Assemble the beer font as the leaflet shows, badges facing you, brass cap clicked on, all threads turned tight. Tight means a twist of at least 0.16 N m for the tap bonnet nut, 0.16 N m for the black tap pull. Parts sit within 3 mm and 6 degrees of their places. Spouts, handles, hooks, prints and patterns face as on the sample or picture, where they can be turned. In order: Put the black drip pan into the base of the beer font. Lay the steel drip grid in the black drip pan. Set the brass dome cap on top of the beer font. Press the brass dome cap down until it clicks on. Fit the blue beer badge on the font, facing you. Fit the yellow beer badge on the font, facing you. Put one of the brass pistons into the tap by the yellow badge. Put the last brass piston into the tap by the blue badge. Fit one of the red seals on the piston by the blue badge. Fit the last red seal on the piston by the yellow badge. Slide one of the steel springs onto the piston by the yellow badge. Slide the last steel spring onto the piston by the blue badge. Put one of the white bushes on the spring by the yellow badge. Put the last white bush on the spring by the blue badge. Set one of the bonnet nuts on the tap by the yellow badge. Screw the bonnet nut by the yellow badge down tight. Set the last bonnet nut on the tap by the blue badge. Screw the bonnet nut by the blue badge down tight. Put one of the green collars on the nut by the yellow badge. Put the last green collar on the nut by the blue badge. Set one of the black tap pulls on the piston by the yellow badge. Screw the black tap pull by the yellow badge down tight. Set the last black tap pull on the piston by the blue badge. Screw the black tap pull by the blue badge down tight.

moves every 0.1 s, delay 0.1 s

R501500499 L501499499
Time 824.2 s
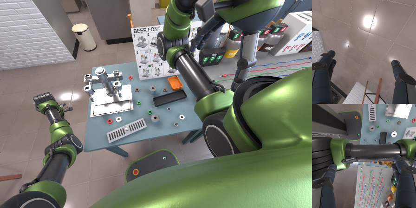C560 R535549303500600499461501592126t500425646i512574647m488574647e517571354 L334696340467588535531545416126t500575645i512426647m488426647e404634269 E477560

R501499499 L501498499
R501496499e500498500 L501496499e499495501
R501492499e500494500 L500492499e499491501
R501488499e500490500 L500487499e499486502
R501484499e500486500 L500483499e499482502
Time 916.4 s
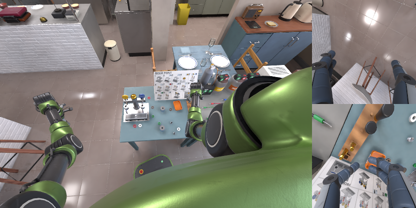C560 R585728388488599496421488439020t500481645i512518647m488518647e555651298 L334696340467588535531545416126t500575645i512426647m488426647e403634269 E477560

R523509501497512498500
R510504500498508498500
hold
hold
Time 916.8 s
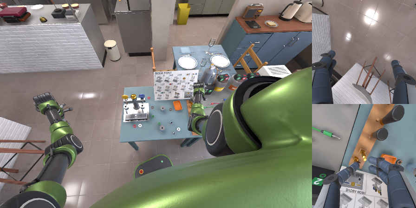C560 R591731388490599494415488449020t500481645i512518647m488518647e558649302 L334696340467588535531545416126t500575645i512426647m488426647e403634269 E477560

hold
hold
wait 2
R499499499
R498500499
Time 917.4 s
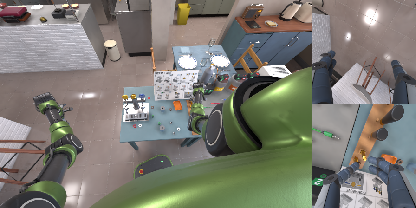C560 R591731388490599494415489449020t500481645i512518647m488518647e558649302 L334696340467588535531545416126t500575645i512426647m488426647e403634269 E477560

hold
hold
hold
R501503497500500501500
R501508496
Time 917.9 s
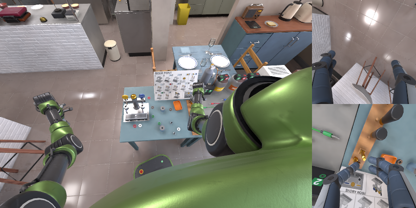C560 R590731388490599494415489449020t500481645i512518647m488518647e558649302 L334696340467588535531545416126t500575645i512426647m488426647e403634269 E477560

R501515495
R500519497
R500522498
R499522499
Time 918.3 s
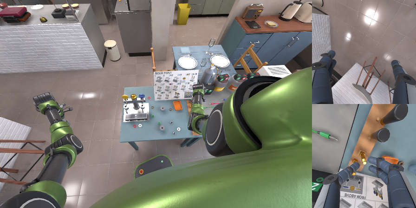C560 R590737387489599494415488449020t500481645i512518647m488518647e558648304 L334696340467588535531545416126t500575645i512426647m488426647e403634269 E477560

R499519499
R500515499
R500509498
hold
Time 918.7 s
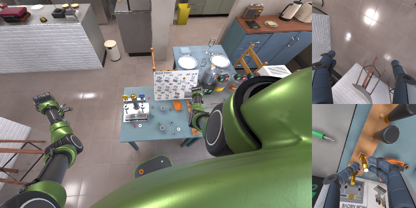C560 R590744387489599494415488449020t500481645i512518647m488518647e559646307 L334696340467588535531545416126t500575645i512426647m488426647e403634269 E477560

hold
hold
R501499499t500505500i500495500m500495500
hold
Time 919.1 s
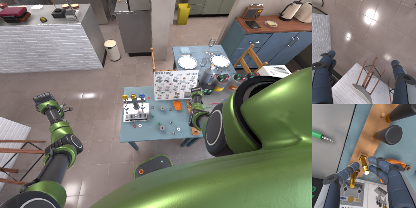C560 R590744387489599494415488449018t500482645i512517647m488517647e559647307 L334696340467588535531545416126t500575645i512426647m488426647e403634269 E477560

Rt500505500i500494500m500495500
Rt500505500i500494500m500494500
Rt500505500i500494500m500494500
Rt500505500i500494500m500494500
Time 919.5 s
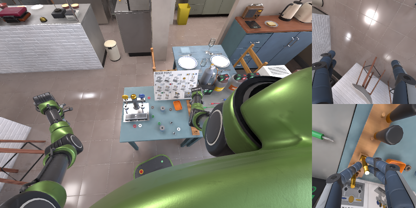C560 R590744387489599494415488449005t500488646i512510647m488511647e559646307 L334696340467588535531545416126t500575645i512426647m488426647e403634269 E477560

Rt500501500i500494500m500499500
Rt500502499i500498499m500497499
Rt500504497i500498498m500495497
Rt500504498i500500499m500496498
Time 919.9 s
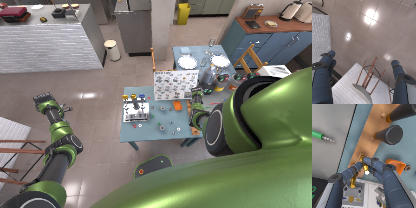C560 R590744387489599494415488449001t500489645i512507646m488509647e559646307 L334696340467588535531545416126t500575645i512426647m488426647e403634269 E477560

Rt500505498i500499499m500495498
Rt500504499m500496499
hold
R500498499
hold
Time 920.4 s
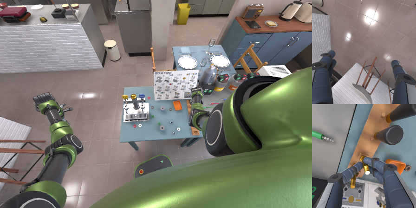C560 R590744387489599494415488449001t500490645i512507646m488509647e559646307 L334696340467588535531545416126t500575645i512426647m488426647e403634269 E477560

hold
R500491498
R500485498
R498482498500497500500
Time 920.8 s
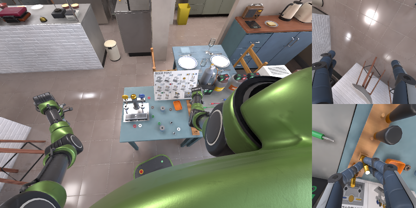C560 R590742386490599494415488449001t500490645i512507646m488509647e559647306 L334696339467588535531545416126t500575645i512426647m488426647e403634269 E477560

R494484498500492500500
R480484495500485500500
R464483494500480500500t500504499i500498500m500495498
R449481491500478500500m500494498
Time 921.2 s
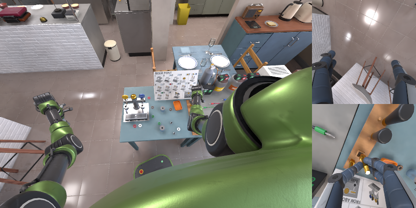C560 R585736386490599493423488437001t500490645i512507646m488509647e555651300 L334696339467588535531545416126t500575645i512426647m488426647e403634269 E477560

R441479491500479500500t500505498i500497499
R438478490500482501500t500505498
R437478491500484501500
R437478491500485501500
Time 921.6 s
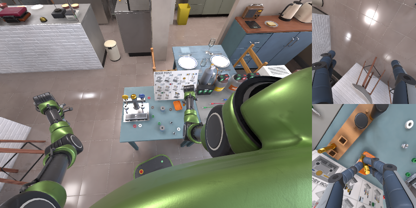C560 R564729383493599491440488421001t500490645i512507646m488509647e549654290 L334696340467588535531545416126t500575645i512426647m488426647e404634269 E477560

R437479492500486501500
R437479493500486501500
R437479493499487501500
R437479494499487501500
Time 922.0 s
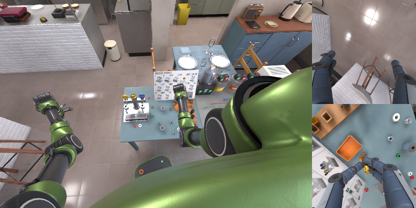C560 R542722381494599489454488412001t500490645i512507646m488509647e545655286 L334696340467588535531545416126t500575645i512426647m488426647e404634269 E477560

R437480493500488501500
R437480493500488501500
R437480493500488501500
R437481494500487501500
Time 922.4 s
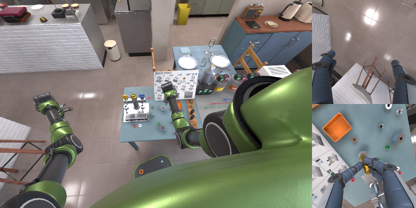C560 R517714379496599488470488406001t500490645i512507646m488509647e540655286 L334696340467588535531545416126t500575645i512426647m488426647e404634269 E477560

R436482494500487501500
R436483494500487501500
R436483493499488501500
R436484494499487501500
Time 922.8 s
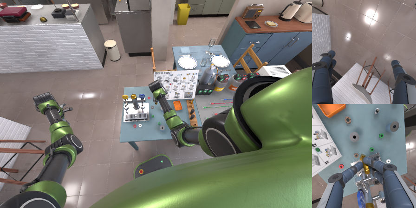C560 R497709378497599488483488402001t500490645i512507646m488509647e534654290 L335696340467588535531545416126t500575645i512426647m488426647e404634269 E477560

R436485494500487501500
R436487493500486501500
R435488492500485501500
R435490492500484501500
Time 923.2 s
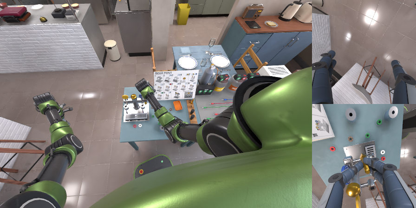C560 R471704376499599487502487401000t500490645i512507646m488508647e525650295 L335696340467588535531545416126t500575645i512426647m488426647e404634269 E477560

R435492492500483500500
R435495491500482501500
R436497490500479501500
R441501489500476501500
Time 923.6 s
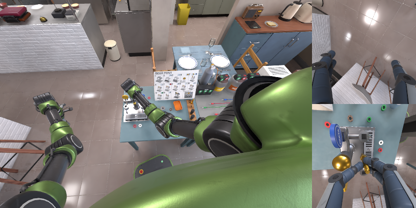C560 R451703373502599487522487403000t500490645i512507646m488508647e513644300 L335696339467588535531545416126t500575645i512426647m488426647e404634269 E477560

R449504489500474501500
R466505492500477501500
R483504495500483501500
R496502498500490501500
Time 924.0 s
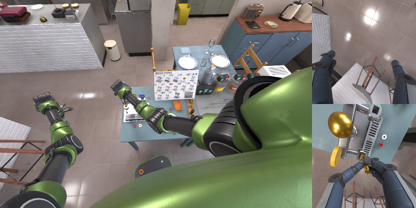C560 R437705371505599488548487413000t500490645i512507646m488508647e506639303 L335696339468588535531545416126t500575645i512426647m488426647e405634269 E477560

R501500499
hold
hold
hold
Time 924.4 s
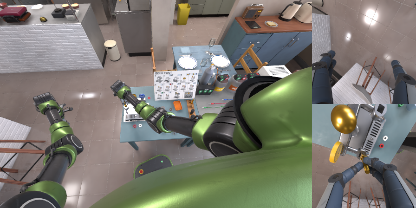C560 R437706371505599488551487415000t500490645i512507646m488508647e505639303 L335696339467588535531545416126t500575645i512426647m488426647e404634269 E477560

hold
hold
hold
R503499499
hold
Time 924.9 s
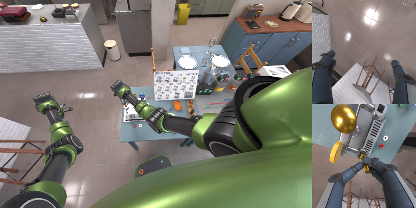C560 R437706371505599488551487415000t500490645i512507646m488508647e506639303 L335696339467588535531545416126t500575645i512426647m488426647e404634269 E477560

hold
hold
R501501500501501500500
R500502501502503500500
R499504501503504501500
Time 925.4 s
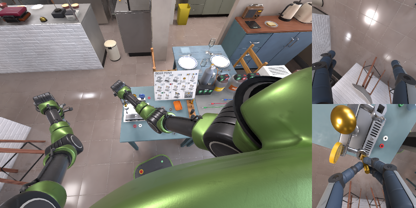C560 R437706371505599489549488414000t500490645i512507646m488508647e506639303 L335696339467588535531545416126t500575645i512426647m488426647e404634269 E477560

R500505501503504501500
R501509500
R501512499
R501514499
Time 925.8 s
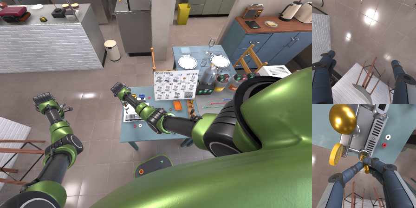C560 R436710371504599491547490412000t500491645i512507646m488508647e505639303 L335696340467588535531545416126t500575645i512426647m488426647e404634269 E477560

R501514499
R502510499
hold
hold
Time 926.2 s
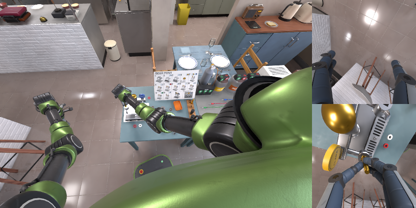C560 R436713371504600491547490412000t500491645i512506646m488508647e505639303 L335696340467588535531545416126t500575645i512426647m488426647e404634269 E477560

hold
R502500499t500503499i500499499m500497498
Rt500498500i500504500m500502499
Rt500492501i500510501m500508500
Rt500491500i500511501m500509500
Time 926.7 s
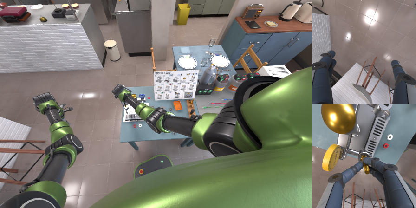C560 R436713371504599491547490412005t500488645i512510646m488510646e505639303 L335696340467588535531545416126t500575645i512426647m488426647e404634269 E477560

R501499499t500492500i500510500m500509500
Rt500496500i500505500m500505500
Ri500502500m500502500
R501498500
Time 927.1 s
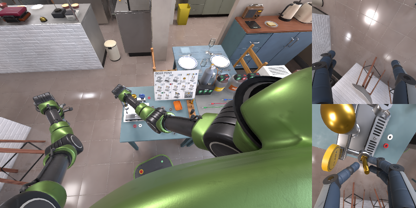C560 R436713371504600491547490412020t500481645i512518646m488518647e505639303 L335696340467588535531545416126t500575645i512426647m488426647e404634269 E477560

R502493500
R502486499
R502477499
R502471499
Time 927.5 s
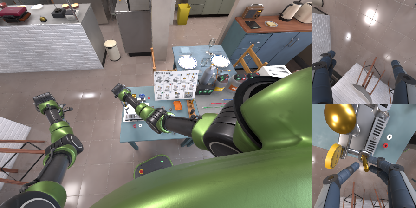C560 R436708371504600491547490412020t500481646i512518646m488518647e506639302 L335696339467588535531545416126t500575645i512426647m488426647e404634269 E477560

R505472499500501500500
R510476499
R519478499500502500500
R526477500500503500500
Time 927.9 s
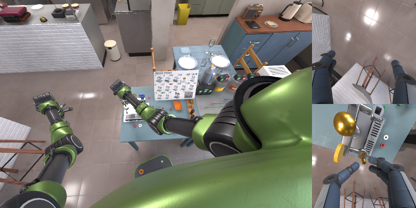C560 R439701371504600491546490412020t500481646i512518646m488518647e508641301 L335696340468588535531545416126t500575645i512426647m488426647e404634269 E477560

R527480501499503500500
R521486501499503499500
R513492500
hold
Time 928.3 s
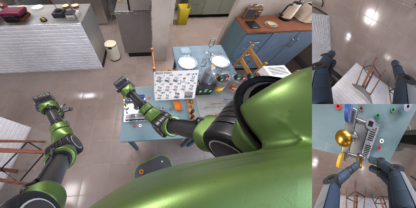C560 R446695372504599490543490410020t500481646i512518646m488518647e512644300 L335696340467588535531545416126t500575645i512426647m488426647e404634269 E477560

hold
hold
hold
B500500501
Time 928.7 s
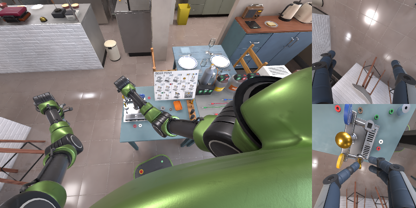C560 R446695372504599490543489410020t500481646i512518646m488518647e512644299 L335696340467588535531545416126t500575645i512426647m488426647e404634269 E477560

B506500507
B515499519
R500500501 B527498533
R499502504500500500500 B536497544
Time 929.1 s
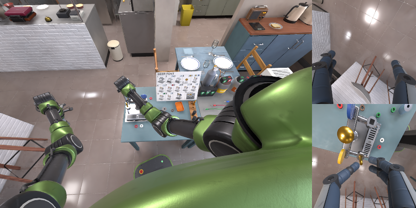C560 R445694373504599491543490410020t500481646i512518646m488518647e512644300 L334695341467588535531545416126t500575645i512426647m488426647e404634271 E477560

B543498551
B545498555
B545498556
R501497495 B542498552
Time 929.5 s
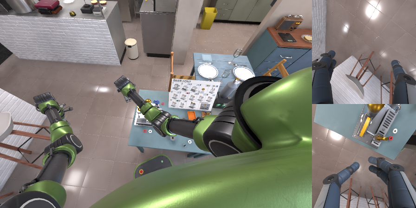C561 R446695371504599490543489410020t500481646i512518646m488518647e514644296 L335696339468588535531545416126t500575645i512426647m488426647e406633267 E477560

B535499544
B526499533
B515499521
hold
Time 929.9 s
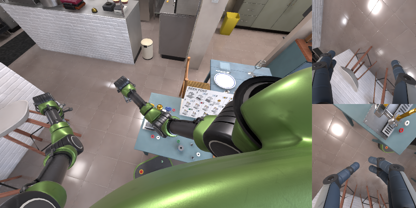C561 R447695371504599490543489410020t500481646i512518646m488518647e514644298 L335696338468588535531545416126t500575645i512426647m488426647e406634267 E477560

hold
hold
hold
hold
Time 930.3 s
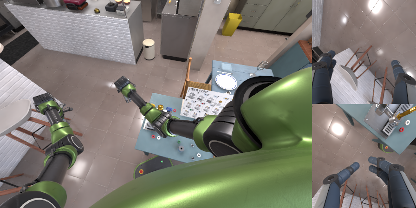C560 R446695372504599491543490410020t500481646i512518646m488518647e512644300 L334695340467588535531545416126t500575645i512426647m488426647e404634270 E477560

hold
hold
hold
hold
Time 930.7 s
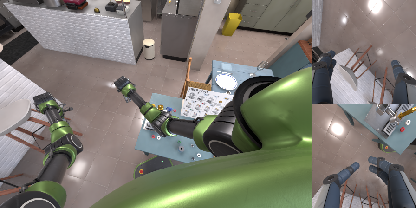C560 R446695372504599490543489410020t500481646i512518646m488518647e513644299 L335696339468588535531545416126t500575645i512426647m488426647e405634268 E477560

hold
R502503499e498502502 L502502499e498501503
R501511500e498509503 L501510500e498508503
R501521501e498518502 L501520500e498516503
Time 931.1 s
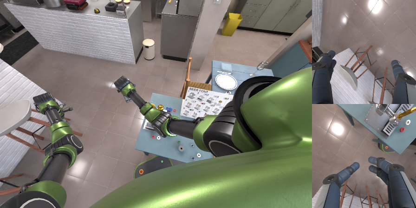C560 R446695372504599491543490410020t500481646i512518646m488518647e512644300 L334696340467588535531545416126t500575645i512426647m488426647e404634269 E477560

R501527500e499523502 L501527500e499522502
R501530500e499525501 L501529500e499524502
R502528499e499525501 L502527499e499524502
R502522499e499524502 L502521499e499524502
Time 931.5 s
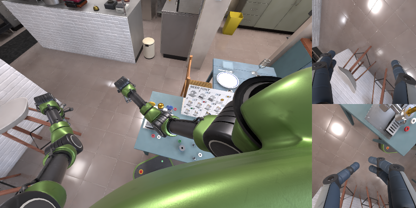C560 R446697372504599490543490410020t500481646i512518646m488518647e512644299 L335697340467588535531545416126t500575645i512426647m488426647e404634269 E477560

R502512499e498519502 L502512499e499518502
hold
hold
hold
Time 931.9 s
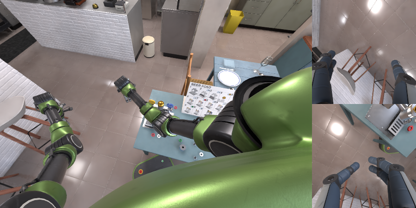C560 R446695372504599491543490410020t500481646i512518646m488518647e512644300 L335696340467588535531545416126t500575645i512426647m488426647e404634269 E477560

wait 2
E494501
E473503
E444507
E418510
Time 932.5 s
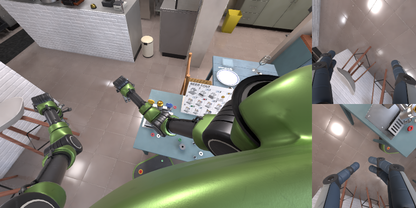C561 R434695367505599491550490414020t500481646i512518646m488518647e506644301 L326696325465588532538545419126t500575645i512426647m488426647e401634261 E472561

E412511
E429509
hold
hold
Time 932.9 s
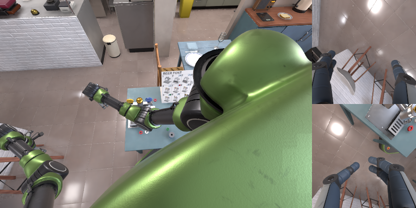C563 R398694342507599493573490433020t500481646i512518646m488518647e486643300 L306695271457588520560545434126t500575645i512426647m488426647e397633231 E455563

hold
hold
hold
hold
hold
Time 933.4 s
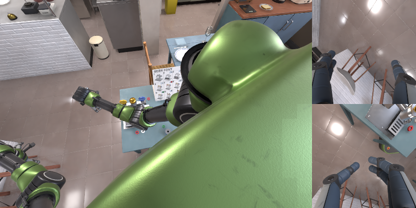C563 R394694338508599493576490436020t500481646i512518646m488518647e483643299 L305695263456588518563545437126t500575645i512426647m488426647e397633227 E452563

R509497500500503500500
R518493501500507500500
R534488502500515500500
R548484504500522500500
R559483505499527500500
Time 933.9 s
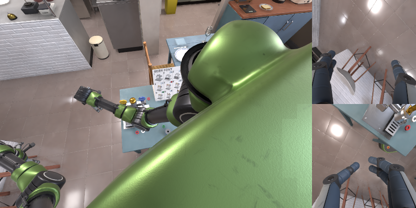C563 R401691338507599492568490428020t500481646i512518646m488518647e490647298 L305695263456588519563545437126t500575645i512426647m488426647e398633227 E452563

R565484507499529500500
R567487508499529499500
R568490508500529499500
R568493509500528499500
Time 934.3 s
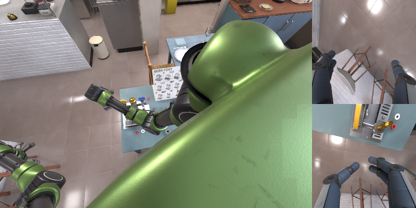C563 R422686341503599490540490409020t500481646i512518646m488518647e504653294 L305695263456588519563545437126t500575645i512426647m488426647e397633227 E452563

R569496510500527499500
R569498511499526499500
R569500512499525499500
R569502513499525499500
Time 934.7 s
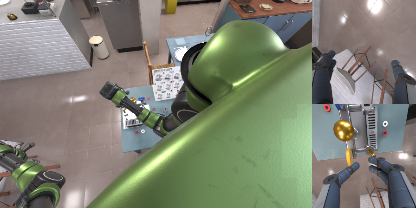C563 R445684344500599489509489401020t500481646i512518646m488518647e518656289 L305695263456588519563545437126t500575645i512426647m488426647e397633227 E452563

R568503513500524499500
R568505513500523499500
R567506514500522499500
R567507514500521499500
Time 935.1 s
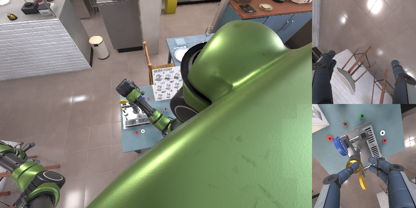C563 R469686348497599489480489403020t500481646i512518646m488518647e529657282 L305695263456588518563545437126t500575645i512426647m488426647e397633227 E452563

R567507515500520499500
R567508515500520499500
R567509515500520499500
R567510515500520499500
